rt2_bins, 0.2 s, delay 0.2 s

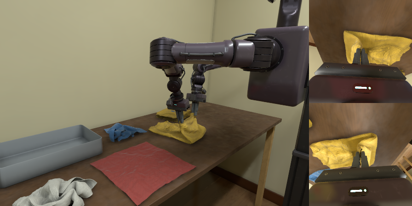R 482 -43 913, -12 24 -96, -98 -16 8, 5. L 452 121 915, -3 -27 -96, 98 17 -8, 3. Base. Camera -195 935 1271, 70 -67 -25, -69 -73 2

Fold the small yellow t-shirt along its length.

0 128 128 128 128 129 128 241 128 128 128 128 128 128 250 128 128 128
